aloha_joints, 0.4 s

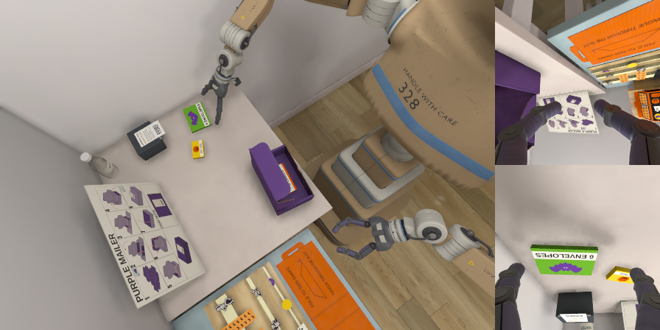R joints 91 66 -120 82 -33 -8 25, 491 -528 72, 49 -6 -87, 15 99 2, 126, tips 0 -74 146, 0 74 147. L joints 64 43 -121 128 42 -58 -37, 408 133 121, 76 -37 -54, 44 90 2, 40, tips 0 29 146, 0 -28 147. Torso joints 505. Base. Camera 619 66 971, -12 -32 -94, -84 54 -7
[1.109, 0.756, -2.119, 2.239, 0.739, -1.009, -0.641, 0.31, 0.000, 0.029, 0.146, 0.000, -0.028, 0.147, 1.591, 1.147, -2.102, 1.433, -0.569, -0.146, 0.439, 1.00, 0.000, -0.074, 0.146, 0.000, 0.074, 0.147, 0.505, 0.000, 0.000, 0.000]

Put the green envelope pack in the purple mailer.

[1.108, 0.756, -2.120, 2.239, 0.741, -1.008, -0.643, 0.31, 0.000, 0.029, 0.146, 0.000, -0.027, 0.147, 1.555, 1.124, -2.096, 1.301, -0.519, -0.077, 0.389, 1.00, 0.000, -0.074, 0.146, 0.000, 0.073, 0.147, 0.505, 0.000, 0.000, 0.001]
